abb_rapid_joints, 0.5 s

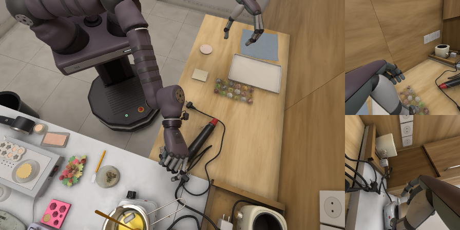R joints -64 93 -61 82 -67 22 99, 776 34 105, 42 -62 -67, 90 18 39, 38, tips 15 4 140, 15 80 140, 7 35 80, -9 32 70, -22 32 63. L joints 47 -6 10 116 45 19 -46, 470 478 244, 33 -26 -91, -84 -51 -16, 70, tips 15 1 140, 21 -84 141, 4 -85 141, -13 -85 136, -28 -88 121. Torso joints 472. Camera 829 12 705, -35 19 -92, 44 90 2
T_ROB_R: MoveAbsJ [-63.7,92.9,-61.2,82.0,-66.8,22.0,98.9], vmax, fine, tool0;
T_ROB_R: g_MoveTo 38.3;
T_ROB_R: Set_thumb [15.1,4.0,139.8];
T_ROB_R: Set_index [15.3,79.5,140.4];
T_ROB_R: Set_middle [6.5,35.1,79.6];
T_ROB_R: Set_ring [-8.8,31.9,69.7];
T_ROB_R: Set_little [-21.9,31.8,62.5];
T_ROB_L: MoveAbsJ [47.2,-5.9,9.7,116.5,45.4,19.3,-45.7], vmax, fine, tool0;
T_ROB_L: g_MoveTo 70.1;
T_ROB_L: Set_thumb [15.4,0.6,139.6];
T_ROB_L: Set_index [20.6,-84.4,141.0];
T_ROB_L: Set_middle [3.9,-84.7,140.7];
T_ROB_L: Set_ring [-12.7,-84.9,136.1];
T_ROB_L: Set_little [-27.6,-88.0,120.6];
Set_torso [471.9];

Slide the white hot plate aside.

T_ROB_R: MoveAbsJ [-59.7,114.2,-87.9,79.8,-71.3,-2.1,114.7], vmax, fine, tool0;
T_ROB_R: g_MoveTo 38.2;
T_ROB_R: Set_thumb [15.2,3.7,139.8];
T_ROB_R: Set_middle [6.6,35.0,79.1];
T_ROB_R: Set_ring [-8.9,32.4,69.0];
T_ROB_R: Set_little [-21.9,31.8,62.6];
T_ROB_L: MoveAbsJ [47.2,-5.9,9.7,116.4,45.4,19.3,-45.8], vmax, fine, tool0;
T_ROB_L: g_MoveTo 70.4;
T_ROB_L: Set_thumb [15.4,1.1,139.5];
T_ROB_L: Set_index [20.6,-84.8,141.0];
T_ROB_L: Set_ring [-12.7,-85.1,136.1];
T_ROB_L: Set_little [-27.5,-88.2,120.5];
